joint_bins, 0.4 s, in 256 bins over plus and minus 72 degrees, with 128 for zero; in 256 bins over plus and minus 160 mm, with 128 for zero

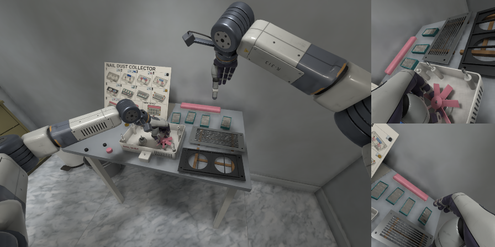R joints 101 11 -75 79 -117 94 -117, 625 21 301, 0 0 -100, 100 0 0, 96, tips 15 -12 123, 21 106 124, 4 106 125, -13 107 122, -28 104 102. L joints 63 60 -68 104 77 -54 5, 560 229 49, -4 -5 -100, -79 61 0, 15, tips 14 -25 124, 15 -66 125, 7 -45 63, -10 -43 56, -22 -42 51. Torso joints 599. Base. Head 13 40. Camera 133 19 540, 74 17 -65, 23 -97 0

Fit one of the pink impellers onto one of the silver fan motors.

128 128 128 128 128 128 128 255 128 128 128 128 128 128 128 128 128 128 128 128 128 128 128 127 128 128 128 128 129 128 3 127 136 130 127 119 130 128 128 128 128 128 128 128 128 128 128 128 128 128 128 128
